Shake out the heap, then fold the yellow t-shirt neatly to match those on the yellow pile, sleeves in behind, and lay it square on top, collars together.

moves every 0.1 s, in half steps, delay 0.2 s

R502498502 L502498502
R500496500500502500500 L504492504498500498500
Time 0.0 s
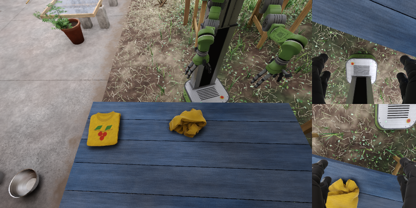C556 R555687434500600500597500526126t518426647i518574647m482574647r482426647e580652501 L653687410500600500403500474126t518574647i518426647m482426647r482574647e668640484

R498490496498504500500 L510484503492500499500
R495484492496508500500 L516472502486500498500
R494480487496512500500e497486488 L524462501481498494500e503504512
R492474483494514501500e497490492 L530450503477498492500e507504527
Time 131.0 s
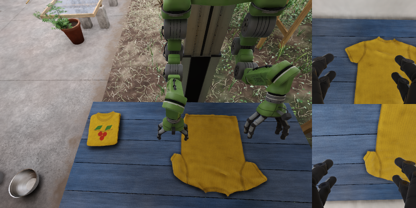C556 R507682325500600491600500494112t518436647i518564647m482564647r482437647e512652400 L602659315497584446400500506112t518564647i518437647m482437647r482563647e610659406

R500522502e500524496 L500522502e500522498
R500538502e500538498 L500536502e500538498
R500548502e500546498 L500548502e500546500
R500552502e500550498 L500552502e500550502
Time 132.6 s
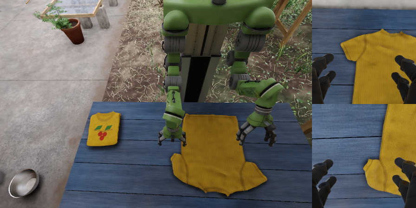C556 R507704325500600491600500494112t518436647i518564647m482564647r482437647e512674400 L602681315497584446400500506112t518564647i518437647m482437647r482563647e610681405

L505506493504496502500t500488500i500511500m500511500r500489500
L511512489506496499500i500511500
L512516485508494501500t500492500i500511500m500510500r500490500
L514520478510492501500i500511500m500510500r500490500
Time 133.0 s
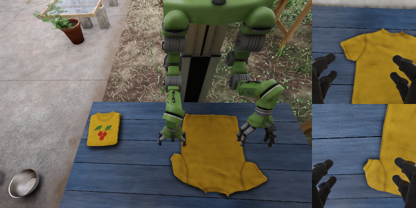C556 R507704325500600491600500494112t518436647i518564647m482564647r482437647e512674400 L603683314498585447400500504096t518556647i518444647m482444647r482556647e610680404

L517522476512492501500t500496500i500511500m500511500r500489500
L519526474514492500500t500495500i500511500m500511500r500489500
L519526474512492501500t500493500i500512500m500511500r500489500
L517524474512492501500t500492500i500512500m500512500r500488500
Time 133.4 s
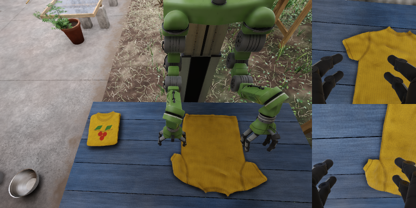C556 R507704325500600491600500494112t518436647i518564647m482564647r482437647e512674400 L606688309500590456400499498077t518549647i518456647m482455647r482545647e611677397

L517524474512492503500t500492500i500505500m500506500r500494500
L519524476512490503500t500491500i500505500m500505500r500495500
L519524476512490501500t500489500m500504500r500496500
L517524474512492501500t500495499i500511498m500511498r500489498
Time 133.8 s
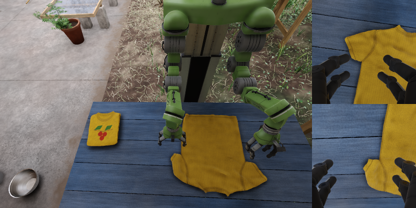C556 R507704325500600491600500494112t518436647i518564647m482564647r482437647e512674400 L610694303501594465400498492057t518540647i518467647m482466647r482534647e612674390

L517524474512492501500i500501500m500502500r500498500
L519524474512492501500t500498500
L517524474512492501500r500503500
L516528478512490501500i500498500m500498500
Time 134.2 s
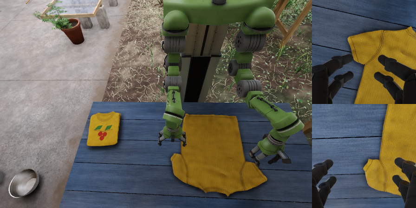C556 R507704325499600491600500494112t518436647i518564647m482564647r482437647e512674400 L614700297503597476401499485045t518533646i518473646m482472646r482528646e613669382

L516530482510490503500
L515532486508490503500
L513534489508488503500
L513536491508488503500e507502473
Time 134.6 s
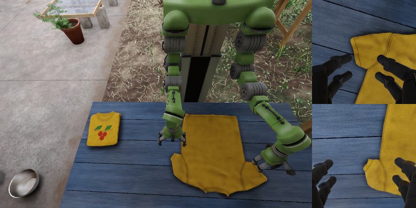C556 R507704325500600491600500494112t518436647i518564647m482564647r482437647e512674400 L618707292503599485403499477045t518531647i518470647m482470647r482530646e615666375

L513536489508488503500
L513538491508490501500
L513536491506490501500
L511534493506490503500
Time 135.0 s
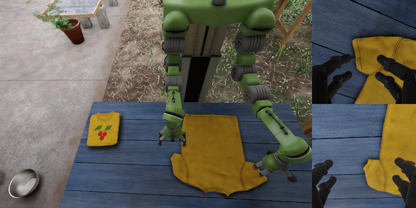C556 R507704325499600491600500494112t518436647i518564647m482564647r482437647e512674400 L621715289501600493405499469045t518531647i518470647m482469647r482530646e617665369

L511528493506490503500
L507520493504492502500
L504514496502494500500
L502506500502498500500
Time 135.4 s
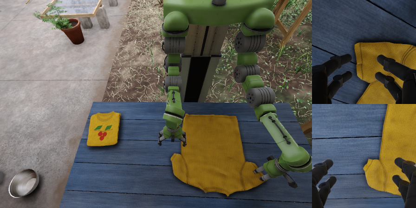C556 R507704325499600491600500494112t518436647i518564647m482564647r482437647e512674400 L623723287500600499408499462045t518531647i518470647m482469647r482530646e618664364

hold
L500498504
hold
hold
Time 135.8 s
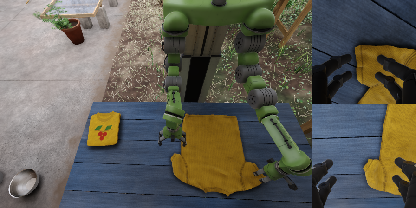C556 R507704325500600491600500494112t518436647i518564647m482564647r482437647e512674400 L623724286500600501408500460045t518531647i518470647m482469647r482530646e618663363

L500502502
L500504502
L500508502498500502500
L500510502
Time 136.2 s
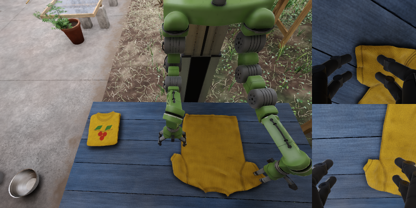C556 R507704325500600491600500494112t518436647i518564647m482564647r482437647e512674400 L624725286500600500408500460045t518531647i518470647m482469647r482530646e618663363

L498514504
L498516504498500502500
L498518504498500504500
L500518504
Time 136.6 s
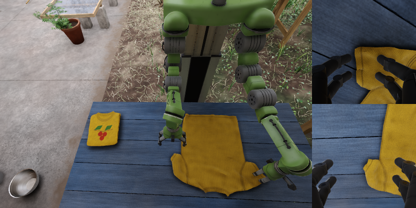C556 R507704325499600491600500494112t518436647i518564647m482564647r482437647e512674400 L623727286499600499408498460045t518531647i518470647m482469647r482530646e619665364

L500516502498500502500
L500514502
L500510502
L500506502
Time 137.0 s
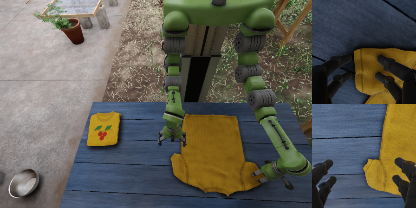C556 R507704325499600491600500494112t518436647i518564647m482564647r482437647e512674400 L624732286496600499408496460045t518531647i518470647m482469647r482530646e619667364

L498504504500500502500
hold
hold
hold
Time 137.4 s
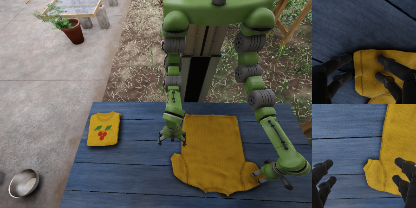C556 R507704325500600491600500494112t518436647i518564647m482564647r482437647e512674400 L624732286496600498408496460045t518531647i518470646m482470646r482530646e620667364

L496504502t500495500i500504500m500504500r500496500
L494504501m500505500
L492504501t500494500r500496500
L492504501t500494500i500504500m500505500r500496500
L492504501t500494500i500504500m500505500r500496500
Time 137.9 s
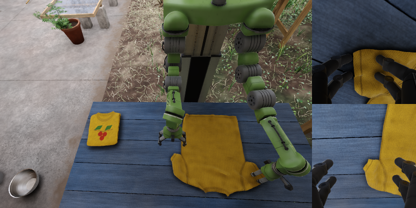C556 R507704325500600491600500494112t518436647i518564647m482564647r482437647e512674400 L623732286496600499408496460039t518527647i518472646m482472646r482527646e619667364

L492504501t500494499i500504500m500505500r500496500
L492504501t500494499i500504500m500505500r500496500
L492504501t500495500i500504500m500505500r500496500
L492504501t500496500i500504500m500504500r500496500
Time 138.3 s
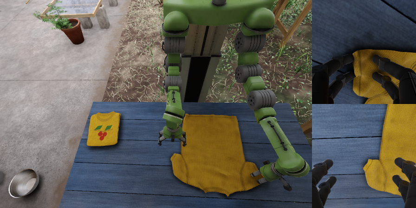C556 R507704325500600491600500494112t518436647i518564647m482564647r482437647e512674400 L622732285496600498408496460029t518520647i518475646m482477646r482523646e619666363

L494504501t500496500i500504500m500504500r500496500
L494504501t500496500i500504500m500504500r500496500
L492502501t500496500m500504500
L492502501t500496501i500504501m500504501r500497501
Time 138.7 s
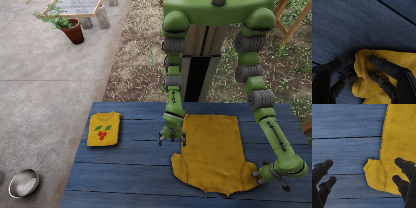C556 R507704325500600491600500494112t518436647i518564647m482564647r482437647e512674400 L620733285496600498408495460020t518514646i518478646m482481646r482518646e618666363

L494502503t500496501i500504501m500504501r500497501
Lt500496500m500505500r500497500
L496504504500500500500t500495500i500505500m500506500r500495500
Lt500494500i500506500m500506500r500495500
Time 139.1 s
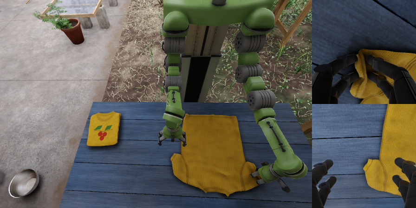C556 R507704325500600491600500494112t518436647i518564647m482564647r482437647e512674400 L619732284496600498408495460012t518509647i518481647m482485647r482514647e618666362

Li500506500m500506500
L500504504t500495500i500506500m500506500r500495500
Lt500495499i500507499m500507499r500495500
Lt500498499i500507499m500507499r500494500
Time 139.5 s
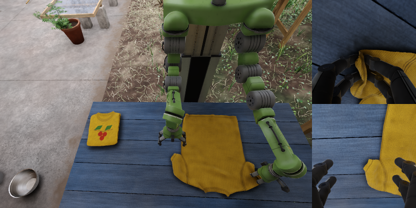C556 R507704325500600491600500494112t518436647i518564647m482564647r482437647e512674400 L619732284496600498408495460003t518504647i518486647m482491647r482510647e618666363

Li500503499m500508499r500493499
Lt500492496i500512495m500512494r500489495
Lt500481490i500525487m500526485r500475486
Lt500473483i500537477m500537474r500463475
Lt500471481i500540474m500539471r500461473
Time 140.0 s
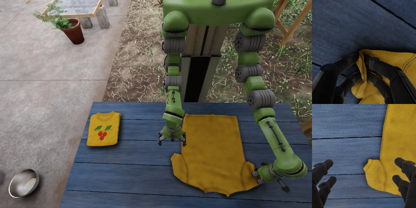C556 R507704325500600491600500494112t518436647i518564647m482564647r482437647e512674400 L619732284495600498408495460001t518504647i518487648m482493648r482510648e618665362

Lt500472482m500539472
L500502504
L498498504
L496492504
L494482505500502500500
L492472505500504498500
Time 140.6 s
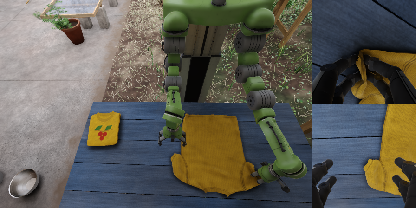C556 R507704325500600491600500494112t518436647i518564647m482564647r482437647e512674400 L619732284496600498408495460000t518503647i518487647m482493648r482509647e617665363

L492468505500504498500
L490466505500504500500e496488498
L486466504500506500500e493490495
L484468504502508498500e489488493
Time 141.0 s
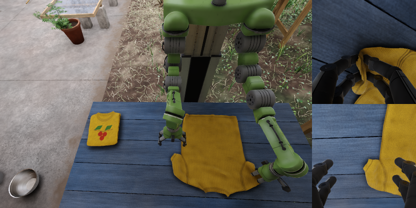C556 R507704325500600491600500494112t518436647i518564647m482564647r482437647e512674400 L617726284496600498407496463000t518503647i518487647m482493648r482509647e616663363

L482470504502508498500
L480470504502510498500
L478470504502510498500
L478470504500510498500
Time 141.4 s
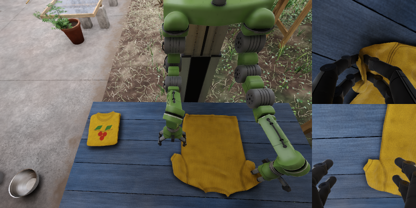C556 R507704325499600491600500494112t518436647i518564647m482564647r482437647e512674400 L614720285497600499405497468000t518503647i518487647m482493648r482509647e614661363

L480470504500510498500
L478474504502510498500
L474478505502512498500
L470480505500514498500
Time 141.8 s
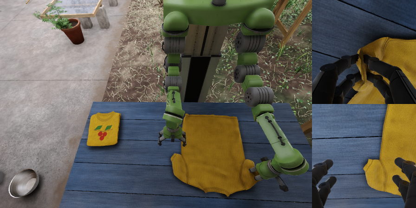C556 R507704325500600491600500494112t518436647i518564647m482564647r482437647e512674400 L609714285499600500403499476000t518503647i518487647m482493648r482509647e611657362

L471482507500514498500
L471482507502514498500
L471482507502516498500
L471484507500516498500
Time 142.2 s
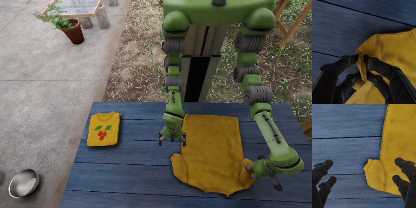C556 R507704325500600491600500494112t518436647i518564647m482564647r482437647e512674400 L603710286501600500401501486000t518503647i518487647m482493648r482509647e608655362

L470486505500514498500
L470488505500514496500
L470492505500516496500
L471498507500518496500
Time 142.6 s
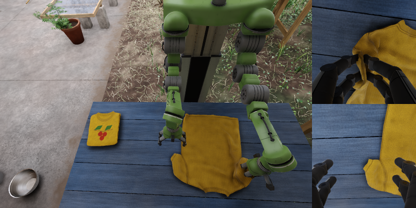C556 R507704325500600491600500494112t518436647i518564647m482564647r482437647e512674400 L596707287503600500400503497000t519503647i518487647m482493648r482509647e604654363

L473500507500516496500
Re500498496 L472500505500516496500e482510498
L472498505500516496500
L472498505500516496500
